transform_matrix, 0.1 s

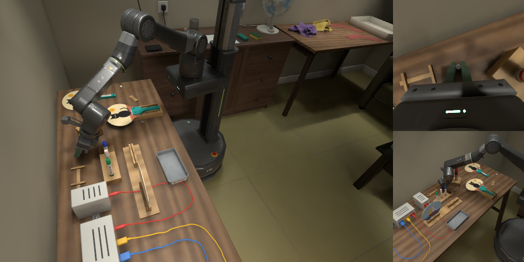R 758 297 20, 46 -19 -86, -38 -92 0, 13. Base. Camera 720 1051 781, -42 -59 -69, -86 51 9
matrix: 0.798 -0.383 0.465 0.758 -0.332 -0.924 -0.192 0.297 0.503 -0.001 -0.864 0.020; gripper: 0.013
base: 0.000 0.000 0.000

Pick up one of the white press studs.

matrix: 0.798 -0.383 0.465 0.754 -0.333 -0.924 -0.191 0.296 0.503 -0.002 -0.864 0.038; gripper: 0.000
